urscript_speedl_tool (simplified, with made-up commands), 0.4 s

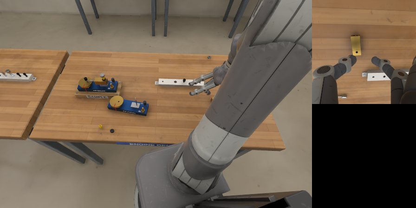R 302 632 471, -6 100 1, -100 -6 7, 37, tips 0 -31 176, 30 123 158, 0 29 178, -30 124 157. Base. Camera 720, 0 85 53, 100 0 0

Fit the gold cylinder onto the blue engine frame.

speedl(in_tool([0.029, -0.051, 0.039, 0.01, 0.01, -0.19]), a=5)
rq_move(192)
set_thumb([0.000, 0.000, 0.000])
set_index([0.000, 0.000, 0.000])
set_middle([0.000, 0.000, 0.000])
set_ring([0.000, 0.000, 0.000])
set_base([0.000, 0.000, 0.000])
